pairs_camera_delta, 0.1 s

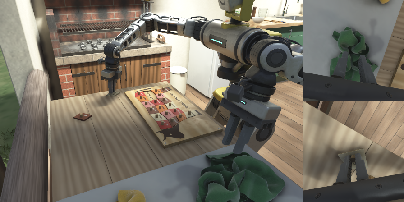R -205 -56 1122, -10 85 51, 42 -43 80, 11. L 189 99 505, -22 91 35, -44 -42 80, 25. Base. Camera 498, 0 -88 -47

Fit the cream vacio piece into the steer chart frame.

R: position x=+1 y=-4 z=-2 grip=-3 | base forward=+0 left=+0 turn_left=+0.0
